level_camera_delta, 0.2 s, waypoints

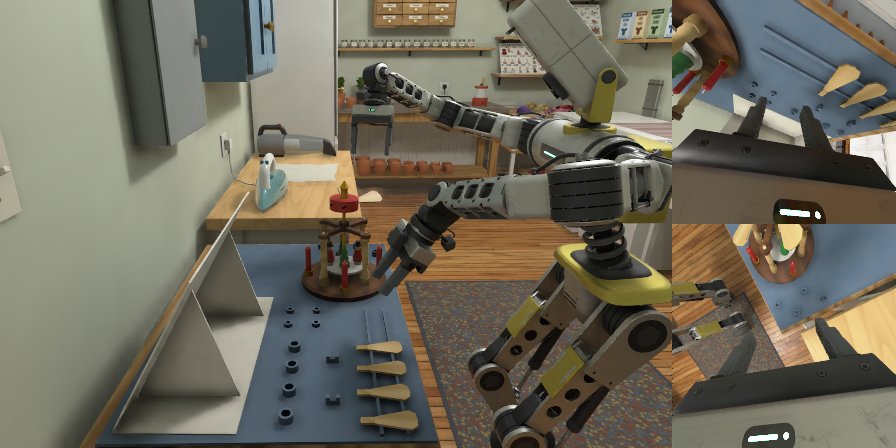R 95 265 1280, -8 94 -33, -97 0 25, 83. L 92 442 839, -56 83 3, 17 16 -97, 47. Base. Camera 562, 0 35 94, 100 0 0

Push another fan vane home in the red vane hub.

R501500499499501499500 L499534459490509501500 B500500500
